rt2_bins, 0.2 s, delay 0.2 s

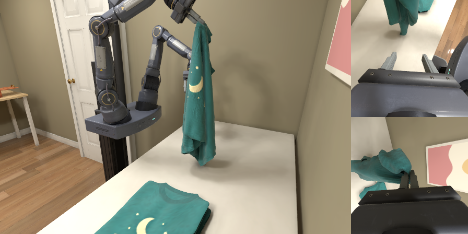R 559 -106 669, 77 14 -62, 63 -7 77, 4. L 427 113 335, 23 -55 -80, -94 -35 -3, 70. Base. Camera 897 -923 580, -46 82 -34, 87 49 -1

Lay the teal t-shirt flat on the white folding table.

0 128 128 128 128 128 128 255 134 123 118 105 126 122 93 128 128 128
